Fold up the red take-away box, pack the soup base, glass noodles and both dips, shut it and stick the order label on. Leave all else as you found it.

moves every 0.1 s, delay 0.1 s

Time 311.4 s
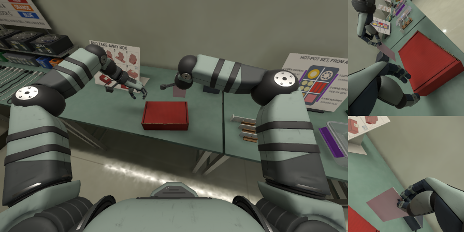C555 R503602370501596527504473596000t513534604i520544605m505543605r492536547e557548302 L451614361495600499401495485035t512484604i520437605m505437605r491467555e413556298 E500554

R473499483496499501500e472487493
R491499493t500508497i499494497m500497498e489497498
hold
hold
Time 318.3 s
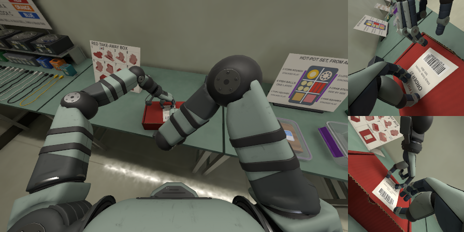C555 R499624333499592538499462592023t512521605i520557605m505557605r492534555e526535291 L489632359496600500401496485036t512484604i520435606m505436605r491467555e427569306 E500554

R534490490496496500500
R516495495 Li499501500m500495502
R503499498
hold
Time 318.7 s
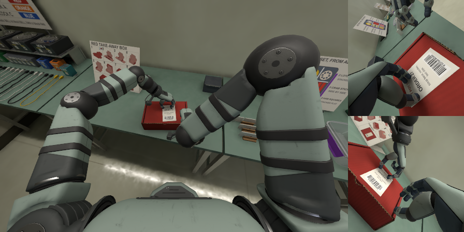C555 R509621330497594534494465594023t512522605i520557605m505557605r492534555e539527291 L488632359496600500401496485034t512484604i520437605m505438605r491467555e426568306 E500554

hold
hold
R519495504495496499500t500499500i500502500m500502500 L500498494
R536490508490493498500t500495500i500505500m500505500 L499492489
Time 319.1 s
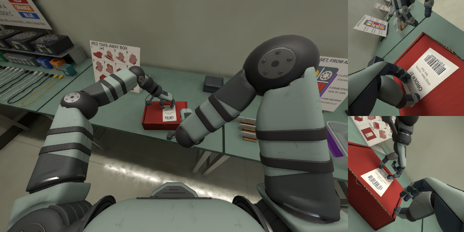C555 R510621329498594534493466594023t512522605i520557605m505557605r492534555e539527290 L488632359496600500401496485035t512484604i519437606m505437605r491467555e427568306 E500554

R545487509488492498500t500492500i500508500m500508500 L501493480i501500500
R544487507488491498500t500490500i500510500m500510500 L502498473m500503499e481505494
R542487507488490498500t500489500i500511500m500511500 L499505478m500504498e486509496
R540487508488490498500t500488500i500511500m500511500 L498509491m500504498e496508500
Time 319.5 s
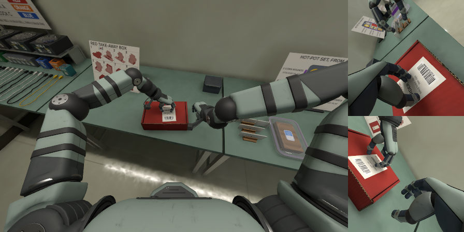C555 R527615333498599517481483597041t512513605i520566605m505567605r492534555e577526284 L488630350495600499401495485036t512484604i520437606m505434607r491467555e419568303 E500554

R540487509488490498500t500488500i500511500m500511500 L499508499e503504501
R538489509489491498500t500488500i500511500m500511500 L499503499m500501500e501501501
R524493505t500489499i500510500m500511500 L498497495e499499499
R509497502498498499500t501490498i500508500m500511500 L498491490e495497498
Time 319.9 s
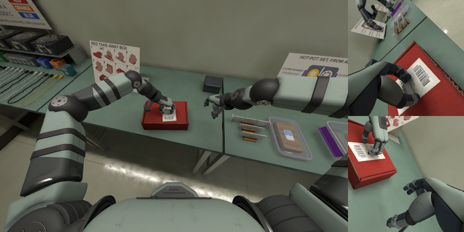C555 R543611337499600501469499595071t512498605i520581605m505581605r492534555e599532272 L488632349495600500401495485035t512484604i520437605m505437605r491467555e418570303 E500554

Ri500506499 L498492480e488501496
R498499498i500504499 L498498473
L499506480
Rt500499500 L500509492
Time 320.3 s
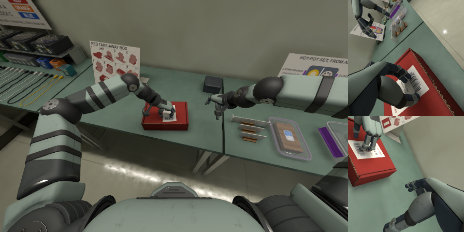C555 R544611336499600500468499595081t513490603i520589604m505589605r492534555e601533271 L488631341495600499401495485035t512484604i520437606m505437605r491467555e414571301 E500554

L500508499
L500501500
L499493500
L499485500i499499500
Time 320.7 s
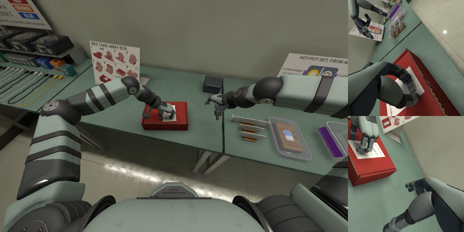C555 R544611337499600500468500595081t513489603i520590604m505590605r492534555e600533271 L488633340495600499401495485034t512484604i520438605m505437605r491467555e412572301 E500554

L500485499
hold
hold
hold
